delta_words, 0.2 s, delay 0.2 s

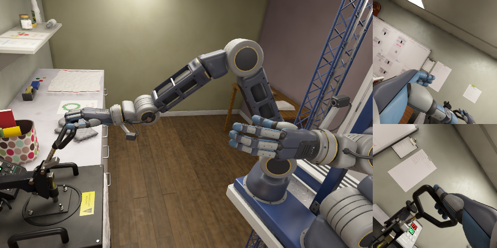R -279 399 576, -65 73 -19, -71 -68 -20, 0, tips 54 80 67, 19 60 85, 4 60 87, -10 58 85. L 137 201 372, -81 4 58, 58 16 80, 81, tips 13 10 103, 18 -89 104, 3 -89 105, -11 -90 102. Camera 1738, 6 50 87, 99 -11 0

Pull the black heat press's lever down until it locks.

R right 30 down 26 away 10 tipleft 1t500500500i500496497m500493495r500498499 L right 1 tipaway 0
